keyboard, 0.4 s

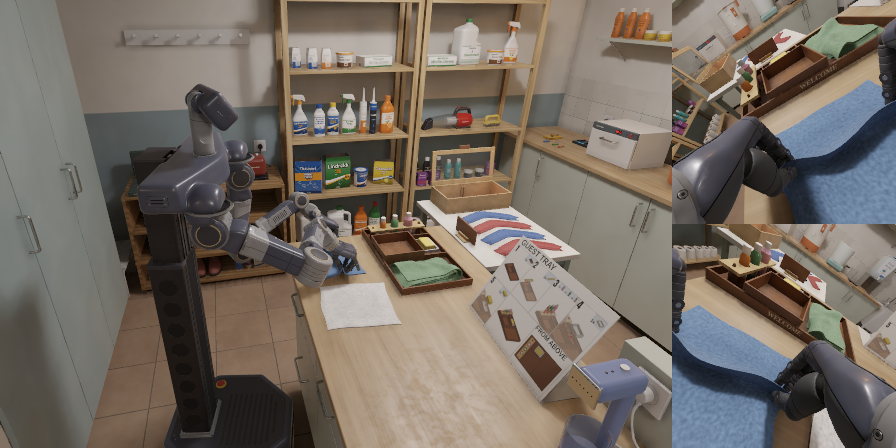R 41 896 1435, 0 99 15, 96 -4 28, 1, tips 16 29 123, 21 46 124, 3 45 124, -13 47 121, -28 88 109. L -13 897 1611, 8 99 -12, -96 5 -29, 0, tips 17 -29 124, 21 -44 124, 4 -44 124, -13 -47 122, -28 -49 109. Base. Camera 927, 0 45 90, 100 -1 0

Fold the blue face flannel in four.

R> a1 r1 x1 little 0 -1 0 L> r2 s1 x1
